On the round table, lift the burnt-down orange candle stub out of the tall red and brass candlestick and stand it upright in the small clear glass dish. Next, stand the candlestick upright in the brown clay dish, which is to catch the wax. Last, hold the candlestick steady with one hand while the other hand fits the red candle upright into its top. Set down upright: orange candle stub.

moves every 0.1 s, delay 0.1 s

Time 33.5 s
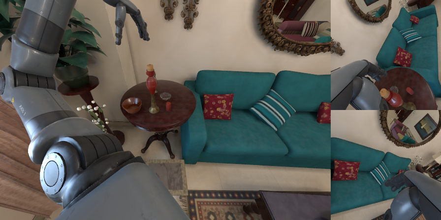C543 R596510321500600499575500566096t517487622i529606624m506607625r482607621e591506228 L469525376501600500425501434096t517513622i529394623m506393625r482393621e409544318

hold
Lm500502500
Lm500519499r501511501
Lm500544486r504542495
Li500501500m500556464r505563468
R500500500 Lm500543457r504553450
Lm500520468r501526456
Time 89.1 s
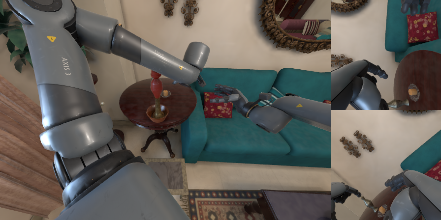C543 R559579360413518547548500588096t516487622i529606623m506607625r482607621e601534238 L522573386453577543438506422062t517506624i528401625m506456575r487460567e444509324

L486553492496498497500
L485554493496497497500
L485554492496497497500
L486553492496497497500
L486554492496497497500e509513512
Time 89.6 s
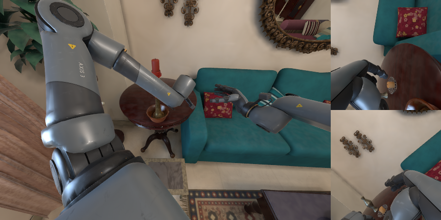C543 R559579360413518547548500588096t516487622i529606623m506607625r482607621e601535238 L514602382455582535443503418062t517506624i528401625m506456575r487460567e445515330

L487551492496498497500e509516513
L487547493496498497500e511514511
L488540494497498498500e513511509
L491531495498498498500
L496519497
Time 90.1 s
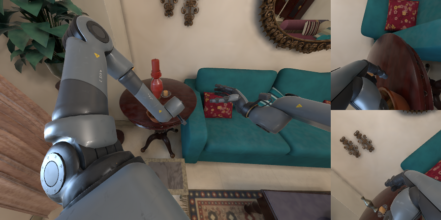C543 R559579360413518547548500588096t516487622i529606623m506607625r482607621e601535238 L507629378457586528447500415062t517506624i528401625m506456575r487460567e452522336

L499507499
hold
hold
hold
hold
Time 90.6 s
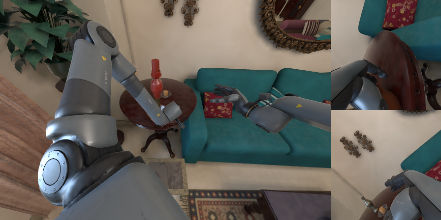C543 R559579360413518547548500588096t516487622i529606623m506607625r482607621e601535238 L506634377457587527448500415062t517506624i528401625m506456575r487460567e454523337

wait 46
L499501501
L494504504
L490508508
L487508511
L484506513500499500500
L481503516500497500500
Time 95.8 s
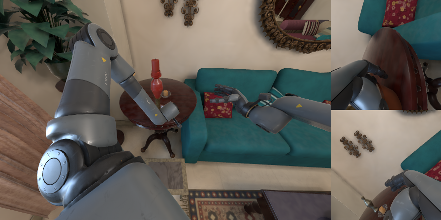C543 R559579360413518547548500588096t516487622i529606623m506607625r482607621e601535238 L502637381457586527448500415062t517506624i528401625m506456575r487460567e452525337

L479501521500495500500
L475501525500494500500t497498500
L473501526500494500500
L470500525500493500500t497497501
L469500522500492500500
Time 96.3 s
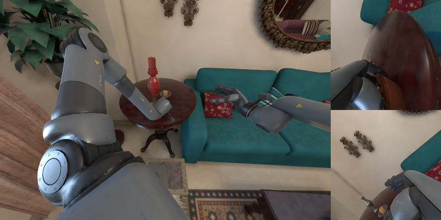C543 R559579360413518547548500588096t516487622i529606623m506607625r482607621e601535238 L491637391455587523455500411063t518508623i528400625m506456575r487460567e445527337

L469500520500492500500t498497501
R500500500 L468500520500493500500t498496501i500503500
R500500500 L467500519500493500500t499497501i500503501
L467500519500492500500t500494502i499507502m500500499r500500499
L466500518501492500500t500490502i499511502m500500497r500500497
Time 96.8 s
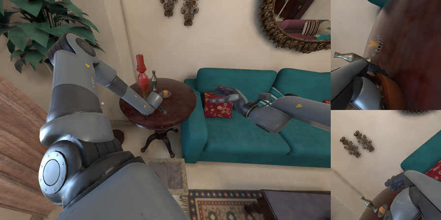C543 R559579360413518547548500588096t516487622i529606623m506607625r482607621e601535238 L475637402453587516467500406064t516508623i529399624m506456575r487460567e436530335

L466500518501493500500t501488503i499513503
L466500518500493500500t500487503i499513502m500500497r500500497
L467501518500492500500m500500497r500500497
L470500516500493501500i500509501m500500497r500500497
L475500514500495501500i500508501m500500497r500500497
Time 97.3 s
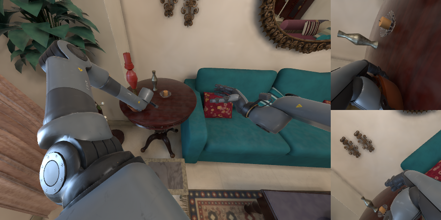C543 R559579360413518547548500588096t516487622i529606623m506607625r482607621e601535238 L458637411452587510480500402052t517499626i528407626m506456571r487460563e431533333

L482500511501496500500t499497500i500507501m500500497r500500497
L487499507501497500500t498499500i500504500m500500497
L493499504t498501500i500501500m500500497r500499498
Lt498502500i501499500m500500497
Lt499502499i501497499m500500499r500498499
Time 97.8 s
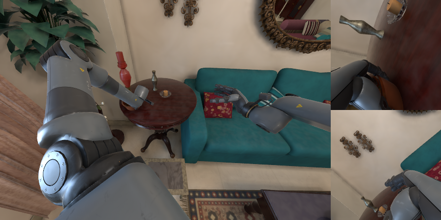C543 R559579360413518547548500588096t516487622i529606623m506607625r482607621e601535238 L450638416451587507486500401051t517499625i528409626m506456566r487460559e431533333

Lt499499500i501499500m500500501r500499500
Lt499496500i501503500m500500501
Lt501498500m500499500r500499500
Lt501500500i500501500
R500500500 Lt500502500i500499500m500500501r500500501
L500500499t500503499i500498499m500501502r500501502
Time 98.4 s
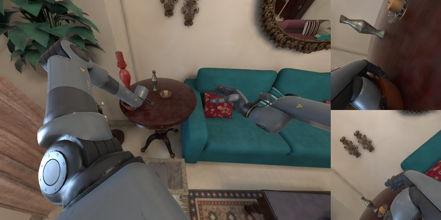C543 R559579360413518547548500588096t516487622i529606623m506607625r482607621e601535238 L450637416451587507487500401051t517499625i528408626m506455565r486457558e432533334

Lt500503499i500498499m500501503r500501503
Lt500506499i501494499m500501506r500502506
Lm500500506r500501506
Lm500500506r500501505
Lr500500503
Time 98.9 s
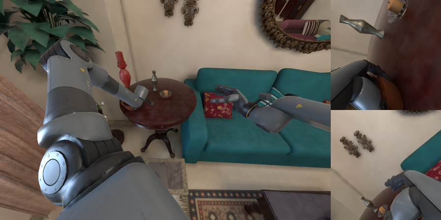C543 R559579360413518547548500588096t516487622i529606623m506607625r482607621e601535238 L450637416451587507487500401061t517506624i528402625m506456572r487460565e431533334

Lm500500502
hold
hold
hold
hold
hold
hold
hold
hold
L500500500
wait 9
L506496499t500504499i500496500
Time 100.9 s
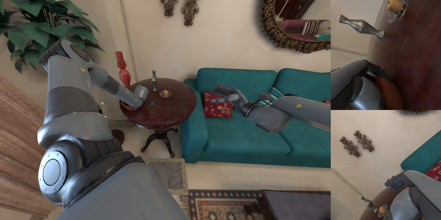C543 R559579360413518547548500588096t516487622i529606623m506607625r482607621e601535238 L450638416451587507487500401061t517506624i528401625m506456575r487460567e432533334

L512491498t500507498i500494499
L518485497
L521479497
L522472497i500499500
L521466496e469532489
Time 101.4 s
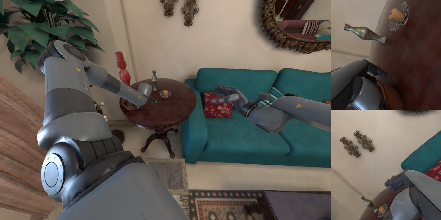C543 R559579360413518547548500588096t516487622i529606623m506607625r482607621e601535238 L456631415451587507487500401071t517513622i529395624m506456575r487460567e429534332

L519463495
L515462496
L513469497
L509478498
L505489499
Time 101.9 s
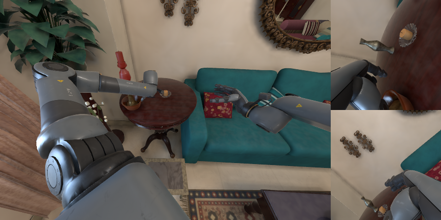C543 R559579360413518547548500588096t516487622i529606623m506607625r482607621e601535238 L466613413451587507487500401071t516513622i529396624m506456575r487460567e419545329

hold
hold
hold
hold
hold
